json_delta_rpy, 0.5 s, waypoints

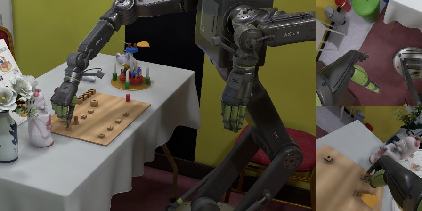R 582 -60 786, 0 0 -100, 58 81 0, 0, tips 15 36 124, 16 57 125, 6 44 67, -10 40 59, -21 39 54. L 142 431 1029, -47 -32 -82, -68 -47 57, 96, tips 15 12 123, 21 -106 124, 4 -106 125, -13 -107 122, -28 -104 102. Base. Camera 721 1685 1635, -24 -88 -41, -97 24 6

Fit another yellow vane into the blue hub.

{"right": {"position": {"x": -4.3, "y": -10.2, "z": 39.4}, "rotation": {"roll": 0.0, "pitch": 0.1, "yaw": 0.0}, "thumb": {"thumb_x": 1.2, "thumb_y": 10.9, "thumb_z": -3.3}, "index": {"index_x": 1.8, "index_y": -11.1, "index_z": -3.8}, "middle": {"middle_x": 0.0, "middle_y": 0.0, "middle_z": -3.5}, "ring": {"ring_x": 0.0, "ring_y": 1.2, "ring_z": -2.2}, "little": {"little_x": 0.2, "little_y": 0.7, "little_z": -1.8}}, "left": {"position": {"x": 0.0, "y": 0.1, "z": 0.0}}, "base": {"forward": 0.0, "left": 0.1, "turn_left": 0.0}}
